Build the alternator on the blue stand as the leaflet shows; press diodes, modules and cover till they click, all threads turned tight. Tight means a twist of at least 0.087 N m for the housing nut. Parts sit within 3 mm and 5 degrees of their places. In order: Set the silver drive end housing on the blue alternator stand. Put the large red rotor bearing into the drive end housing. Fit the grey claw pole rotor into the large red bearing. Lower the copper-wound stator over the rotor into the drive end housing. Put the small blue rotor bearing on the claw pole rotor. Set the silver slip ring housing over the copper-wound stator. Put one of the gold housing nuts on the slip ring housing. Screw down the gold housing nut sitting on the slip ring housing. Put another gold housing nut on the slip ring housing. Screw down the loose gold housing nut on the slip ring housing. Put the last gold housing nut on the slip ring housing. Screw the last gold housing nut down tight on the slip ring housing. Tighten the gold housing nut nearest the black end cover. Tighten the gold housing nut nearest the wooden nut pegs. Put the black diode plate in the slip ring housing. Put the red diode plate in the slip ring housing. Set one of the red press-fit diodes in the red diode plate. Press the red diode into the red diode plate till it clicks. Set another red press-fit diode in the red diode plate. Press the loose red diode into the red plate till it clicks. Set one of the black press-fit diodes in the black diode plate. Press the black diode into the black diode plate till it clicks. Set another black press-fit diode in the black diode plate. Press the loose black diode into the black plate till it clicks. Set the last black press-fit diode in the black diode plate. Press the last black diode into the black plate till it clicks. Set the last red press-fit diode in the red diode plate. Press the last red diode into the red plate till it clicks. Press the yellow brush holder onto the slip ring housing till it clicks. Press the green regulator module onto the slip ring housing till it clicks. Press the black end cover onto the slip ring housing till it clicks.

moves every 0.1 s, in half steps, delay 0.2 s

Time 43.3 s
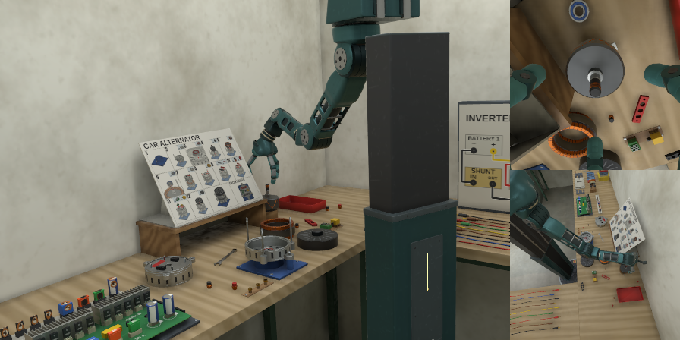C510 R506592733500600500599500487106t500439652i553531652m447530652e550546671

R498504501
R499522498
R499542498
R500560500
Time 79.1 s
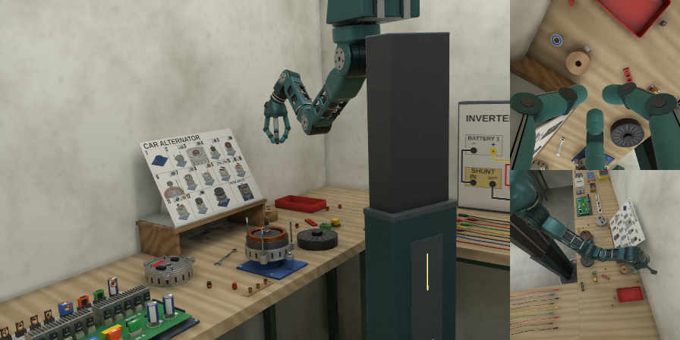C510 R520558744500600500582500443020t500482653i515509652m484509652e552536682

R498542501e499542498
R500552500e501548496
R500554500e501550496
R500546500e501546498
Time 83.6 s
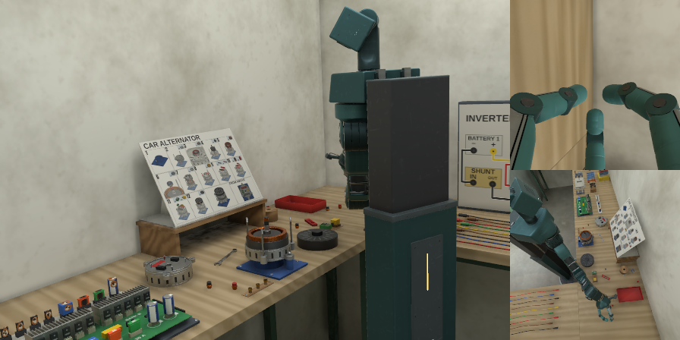C510 R602591766534539586561422512020t500482653i515509652m484509652e585602673

R467480515510446452500
R456484514510444452500
R445490511508444452500
R437494511508444452500
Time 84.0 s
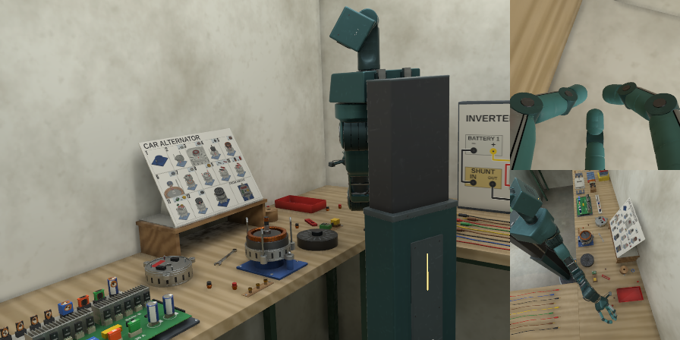C510 R596586770508524597522405522020t500482653i515509652m484509652e586602672

R430500509508444454500
R425504506506442455500
R420508503506442455500
R419512499508442454500
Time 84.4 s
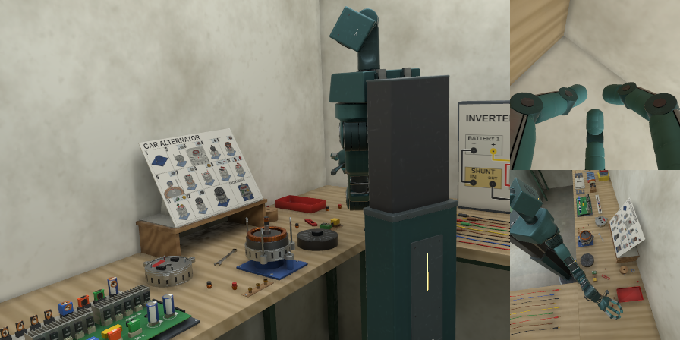C510 R581585772474522594479404516020t500482653i515509652m484509652e584601674

R414518496509442456500
R414520494509442456500
R412522491509442456500
R412524489509440456500
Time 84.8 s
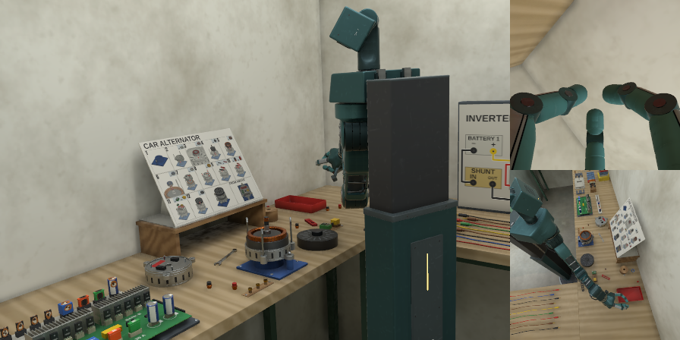C510 R562589771445530578445416494020t500482653i515509652m484509652e579600676

R411528485509440456500
R412528482511442458500
R412528482513442457500
R414530480513440457500
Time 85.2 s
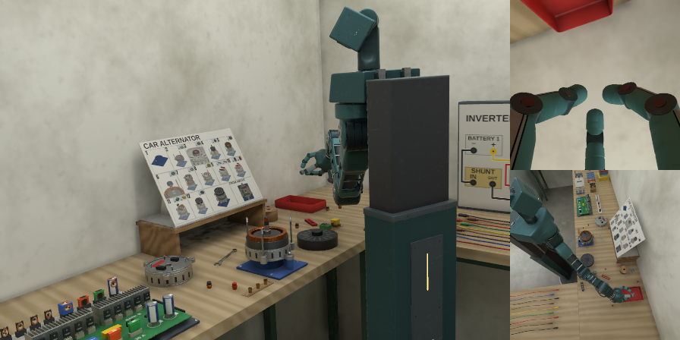C510 R542595767428547551431439460020t500482653i515509652m484509652e572597679

R414530480514440459500
R413532478514440461500
R413530476516440460500
R415530476518442460500
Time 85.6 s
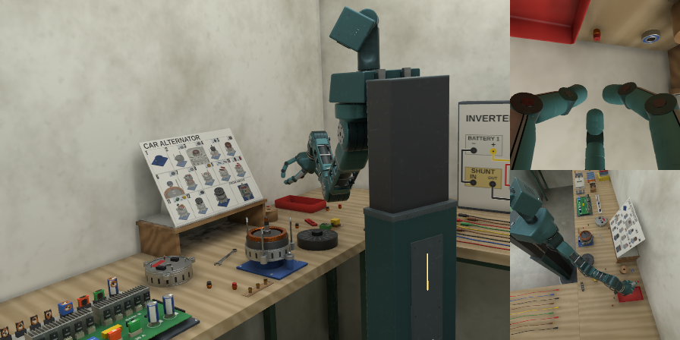C510 R523602762429566524443466426020t500482653i515509652m484509652e562593681

R414528474521442461500
R412528472521442463500
R414528474522442465500
R419528476520448468500
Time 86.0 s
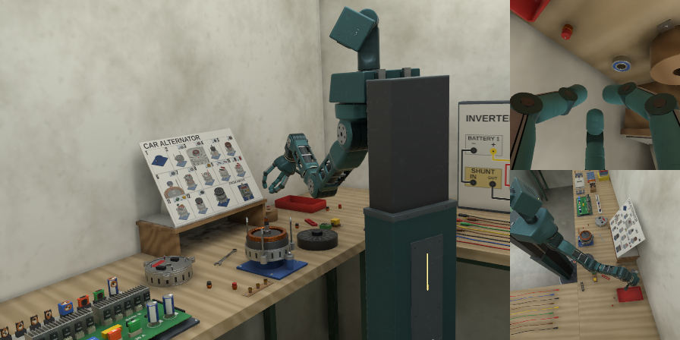C510 R505609756445583506475490404020t500482653i515509652m484509652e550590680

R441526481517462477500
R463522487511476487500
R484514494505488495500
hold
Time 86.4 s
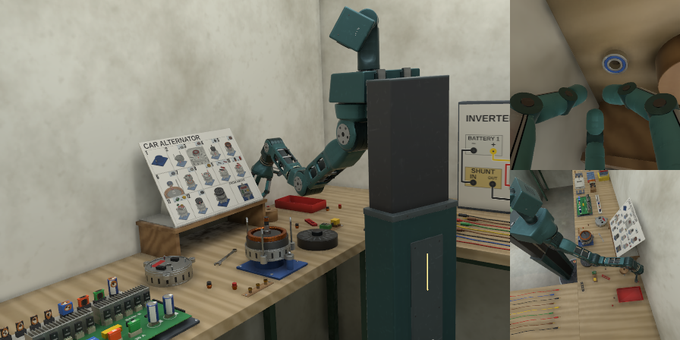C510 R490615751463593502509505401020t500482653i515509652m484509653e541587678

R500498500500500500500
hold
R500502500
R502518499
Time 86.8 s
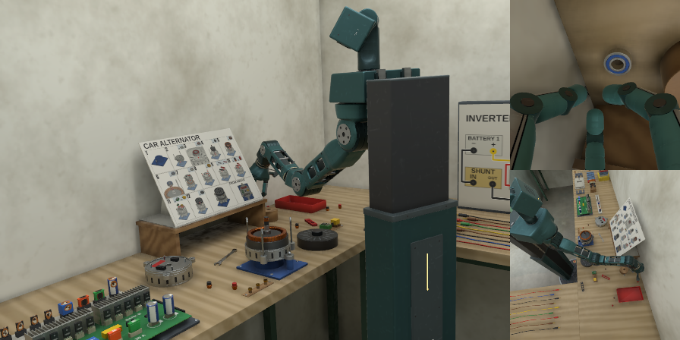C510 R489616751464593502512506401020t500482653i515509652m484509653e541587678

R502534499
R502542499
R502542499500502500500
R499534498
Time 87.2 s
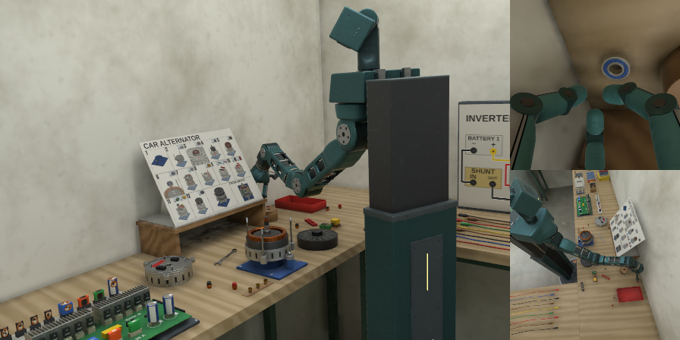C510 R489621751464593501512506401020t500482653i515509652m484509652e542589677

R499524498
R500516500
R502514501
R512512507i502501501
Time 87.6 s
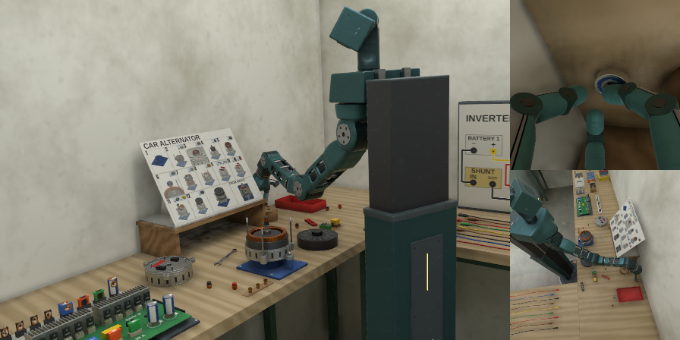C510 R489627751464593502511506401019t500482653i514508652m484509652e542591676

R524510512i504502502
R533508516
R536506517i506504503
R536506517i508504504
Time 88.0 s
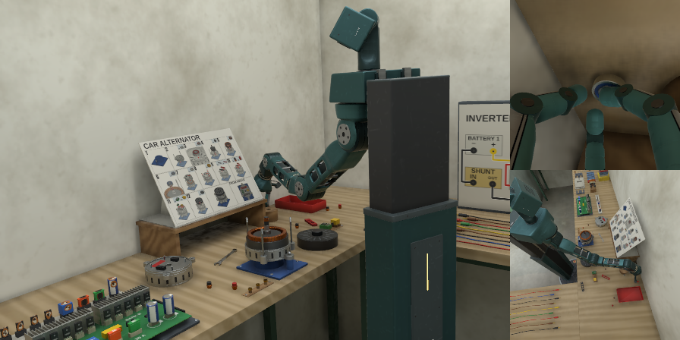C510 R492628752464593502511507401017t500482653i512507650m484509653e544591677

R531504514i509505504
R519492509i509505504
R507478502i509505504
R500466500i507504503
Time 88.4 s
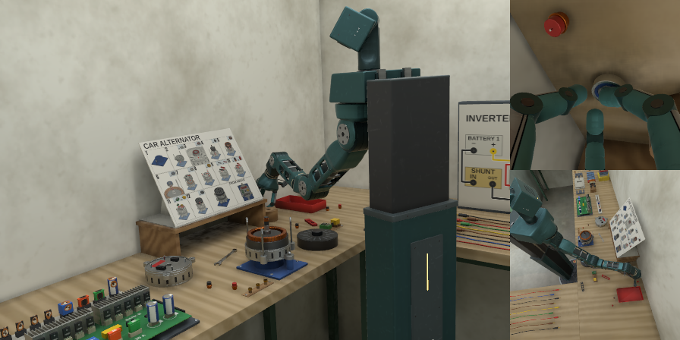C510 R499628755464593502511506401018t500482653i513508651m484509653e547591678

R500460500i499499499
R500462500i496498498
R500470500
R500484500i497498499
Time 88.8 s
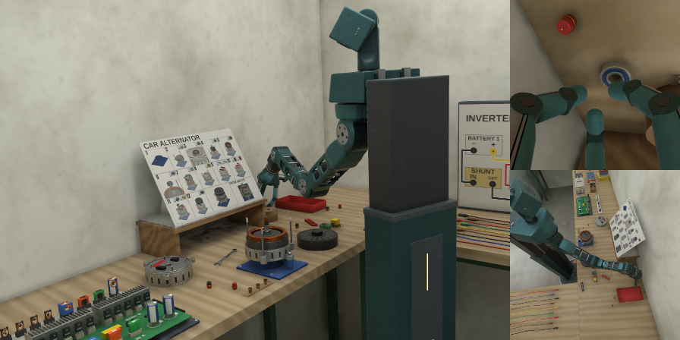C510 R499621756464593502511506401023t500482653i520511654m484509653e547589680

R500494500
hold
hold
R501496498499502488500t500497500i502501500m498501500
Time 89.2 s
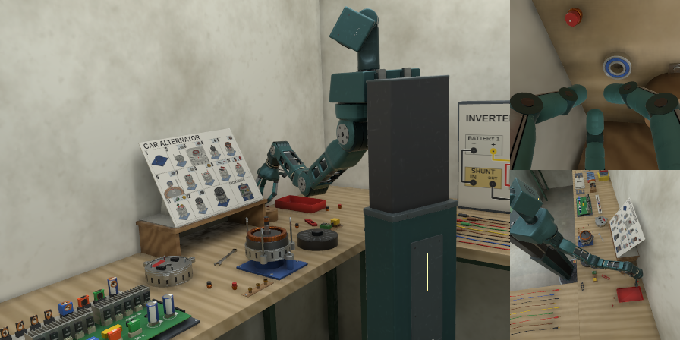C510 R499618756464593502511506401020t500482653i516509653m484509653e546588680

R505494496498504476500t500492500i507504500m493504500
R506492492494508464500t500487500i511507500m489507500
R510492491495510458500t500487500i512507500m488507500
R508490492498508463500
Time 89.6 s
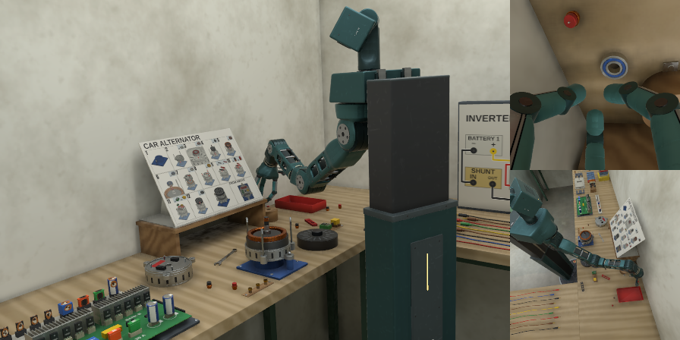C510 R500617755476597501510504401028t500477653i519511653m481511652e542583681

R507494494499506473500
R503498497498504486500
hold
hold
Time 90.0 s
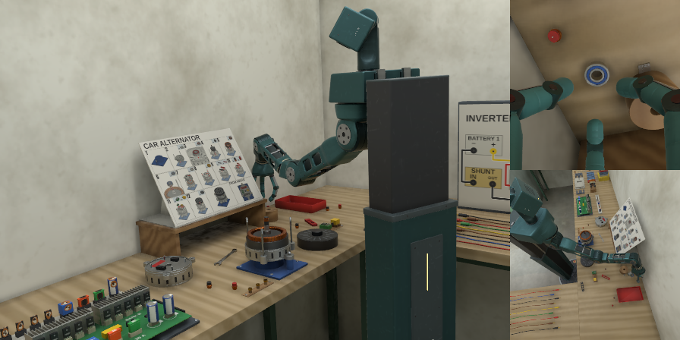C510 R502616753499600500504500400051t500466653i529517653m471517653e535577682

R500500500
hold
hold
R500502500
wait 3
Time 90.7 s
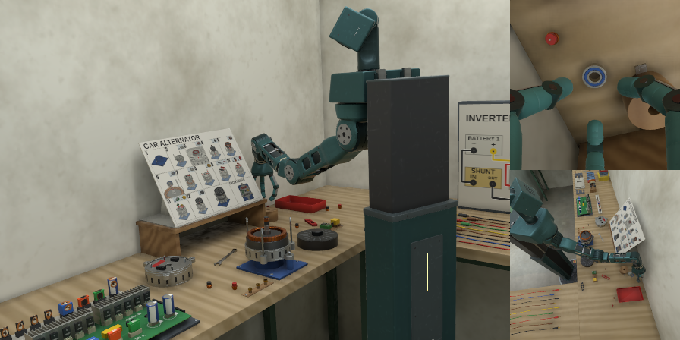C510 R503616753500600500504500400052t500466653i529517653m471517653e535577682

R500518500
R500536500
R500544500
R498542501502498499500
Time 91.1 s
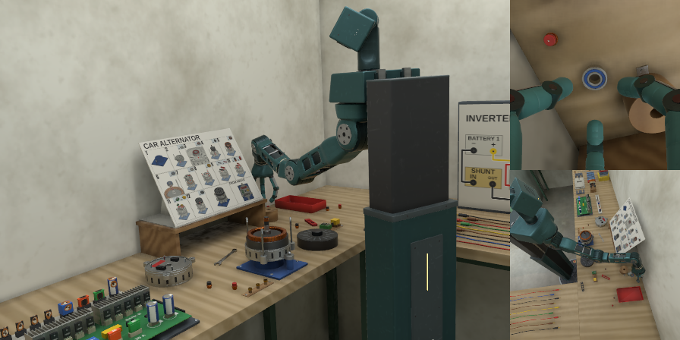C510 R503620753500600499504499400052t500466653i530517653m471517653e536579681

R500538500
R500530500500500500500
R500524500
R501520502
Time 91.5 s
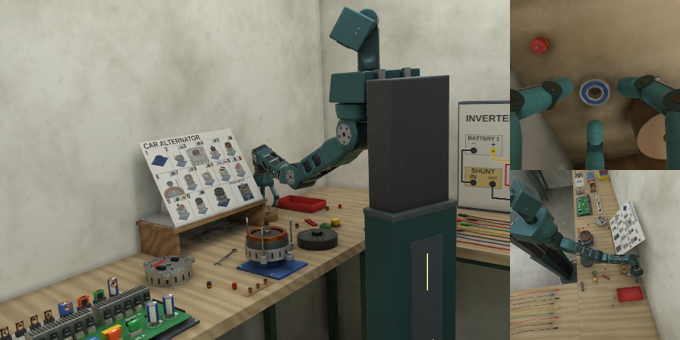C510 R502628753500600500505500400052t500466653i530517653m471517653e536581680

R500514500
R500504500
hold
hold
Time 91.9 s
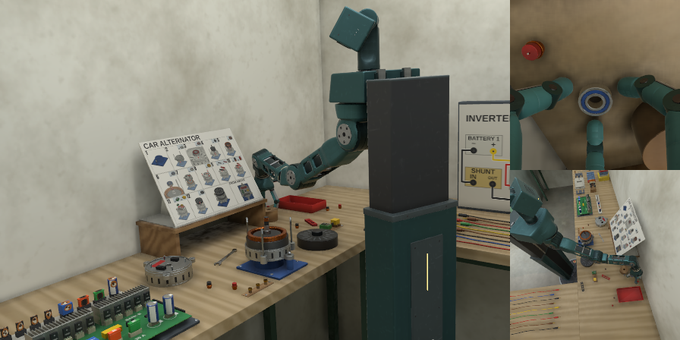C510 R502631754500600500505500400051t500466653i529517653m471517652e537581680

Rt500506500i495497500m504498500
hold
Rt500506500m504498500
Rt500506500i495497500m504497500
Rt500506500i495497500m504498500
Rt500506500m504498500
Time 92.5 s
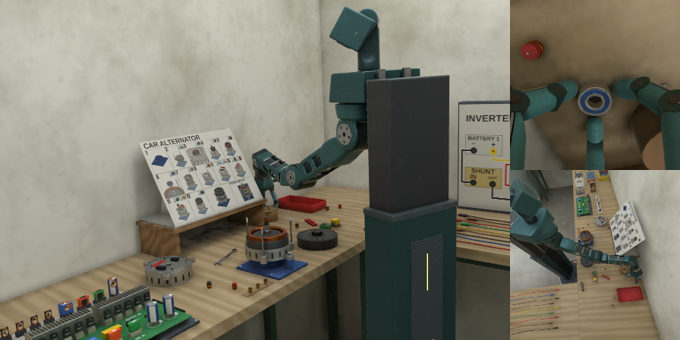C510 R502631754500600500505500400041t500472653i525514653m474515652e537582680

Rt500506500i495497500m504497500
Rt500501500i499500500m504498500
Rm502499500
Rt500517492i480489489m519489490
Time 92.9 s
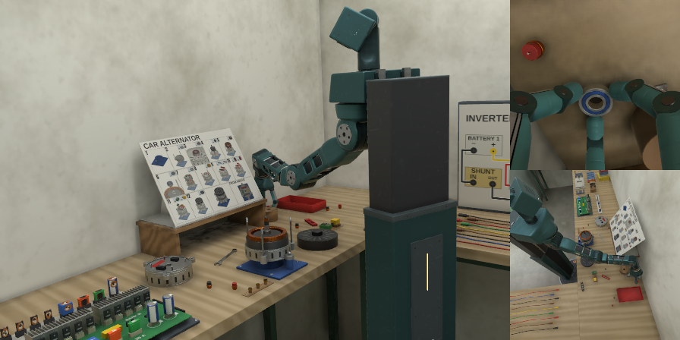C510 R502631754500600500505500400032t500478653i521512653m478513653e537582680

Rt500531482i463479473m535480474
Rt500536477i459476466m540477467
R500492500t500534478
R500474500
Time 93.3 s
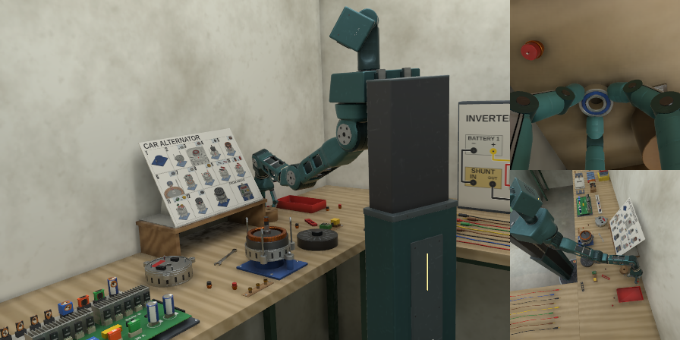C510 R502631754500600500505500400027t500480652i519511652m480511651e537582680

R500458500
R500452500
R500462500
R500482500
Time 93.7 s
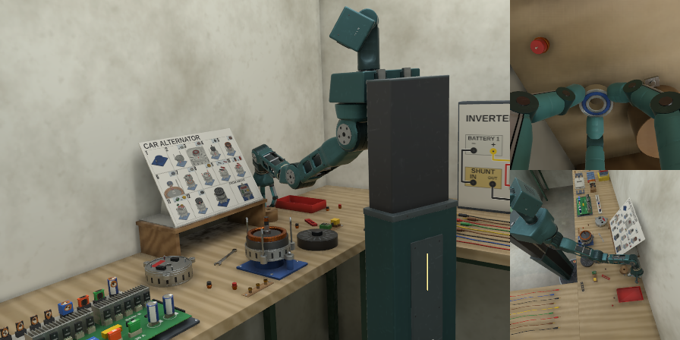C510 R502623753500600500505500400027t500480652i519511652m480511651e536580680

hold
hold
R500498500
R500490500e500490500
R500480500e500478500
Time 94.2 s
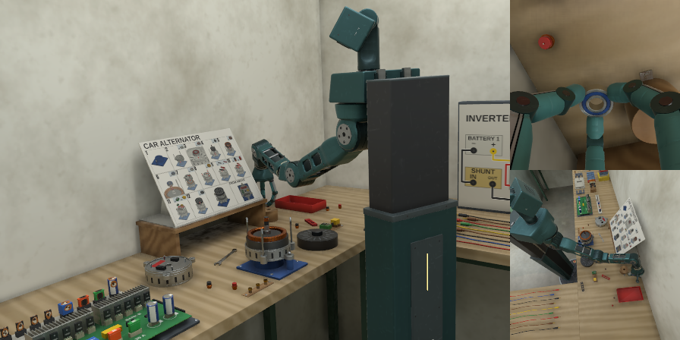C510 R502621753500600500505500400027t500480652i519511652m480511651e536579681

R500470500e500468500
R500462500e500462500
R500454500e498458501
R500446500e499454502
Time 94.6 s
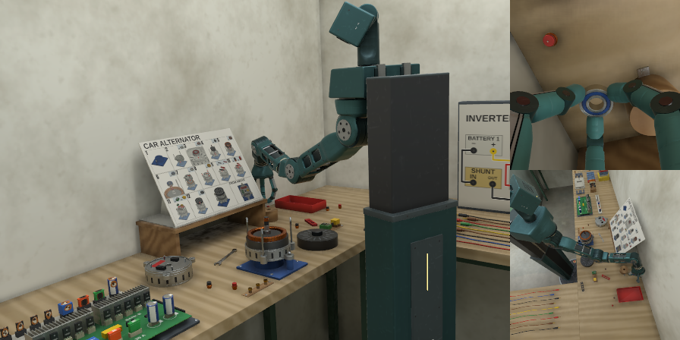C510 R502616754500600500505500400027t500480652i519511652m480511651e536573681

R500450500e498456501
R500456500e500458500
R500460500e500460500
R500462500e500462500
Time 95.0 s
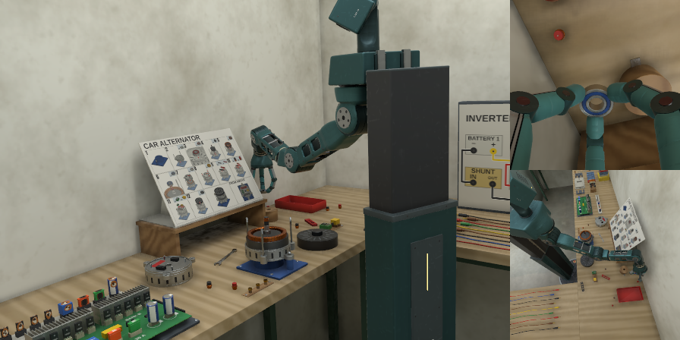C510 R502605754500600500505500400027t500480652i519511652m480511651e536563681

R500464500e500462500
R500460500e500460500
R500460500e500460500
R500462500e500462500
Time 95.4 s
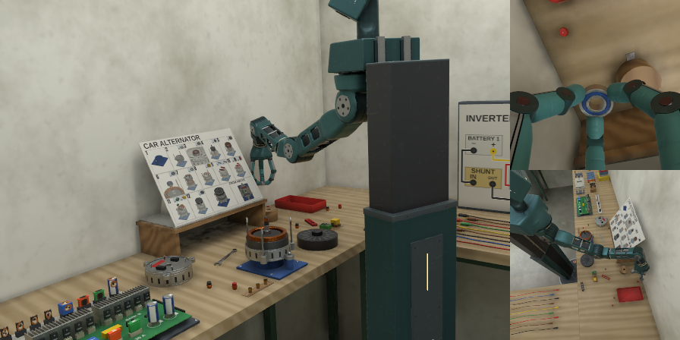C510 R502597754500600500505500400027t500480652i519511652m480511651e536555681

R500464500e500464500
R500464500e500464500
R500464500e499464498
R499460498e500462500
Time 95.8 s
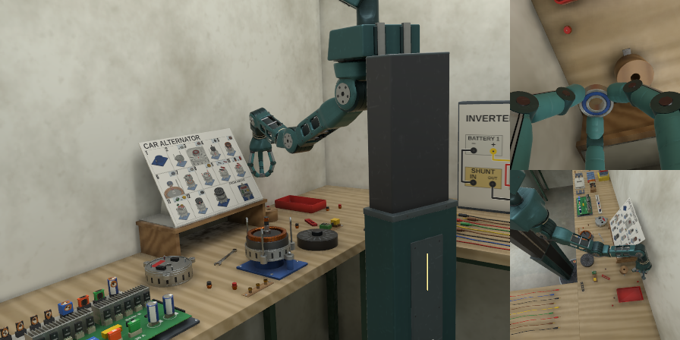C510 R502589754500600500505500400027t500480652i519511652m480511651e536547681

R501462498e499462498
R500460500e500458500
R500458500e500458500
R500458500e500458500
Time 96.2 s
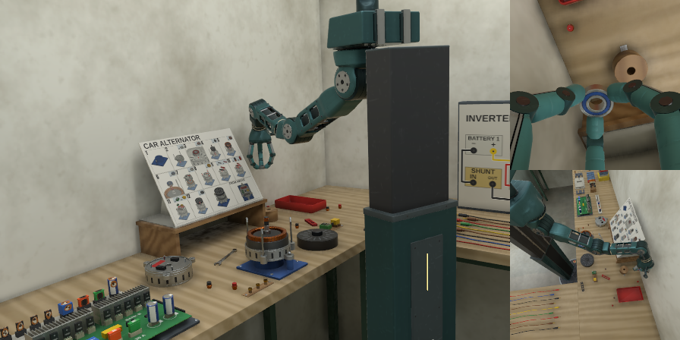C510 R502580753500600500505500400027t500480652i519511652m480511651e536538681

R500458500e500458500
R500458500e500458500
R500462500e500460500
R500470500e501464498
